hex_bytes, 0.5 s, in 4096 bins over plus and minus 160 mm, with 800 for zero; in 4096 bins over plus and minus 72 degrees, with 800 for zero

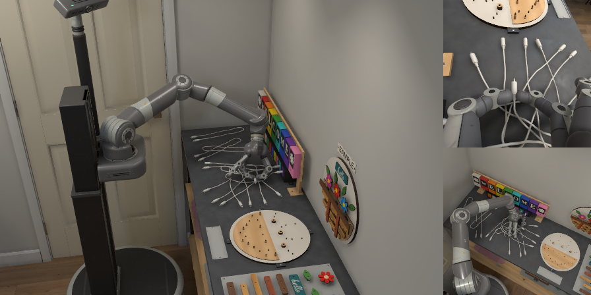R 141 1259 1869, -9 79 -60, -99 -11 1, 4, tips 0 -20 158, 30 115 165, 0 7 161, -30 115 165. Base. Camera 2144, 0 50 86, 100 1 0

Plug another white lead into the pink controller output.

8007FA7FE800800800FFF80082D7EC8007E381B8007CD7DC8007B7832800800800
